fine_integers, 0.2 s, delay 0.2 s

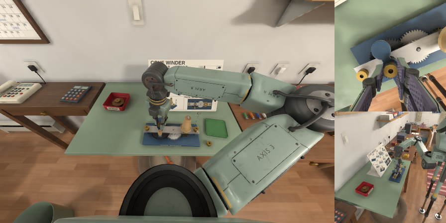R 539 40 110, 0 0 -100, -43 -90 0, 22. Base. Head 1 49. Camera 234 1 543, 66 1 -75, 1 -100 0
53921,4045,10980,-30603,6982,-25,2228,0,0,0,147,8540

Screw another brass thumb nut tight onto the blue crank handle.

53921,4046,10980,-23976,20278,-42,3347,-7,-5,-1,131,8539
